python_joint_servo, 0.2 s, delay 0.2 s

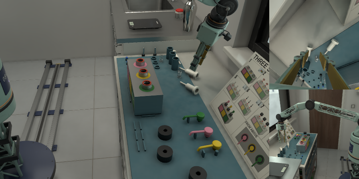R joints 15 71 46 16 70 35, 1046 -175 118, -5 28 -96, -83 -55 -12, 53. Torso joints 224. Base. Camera 413 -1088 716, 26 77 -58, 95 -31 0
arm.servo_j([0.254, 1.241, 0.811, 0.275, 1.223, 0.606])
arm.gripper.move(0.053)
torso.move(0.224)
base.move(0.000, 0.000, 0.000)

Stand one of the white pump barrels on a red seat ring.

arm.servo_j([0.262, 1.328, 0.685, 0.327, 1.231, 0.689])
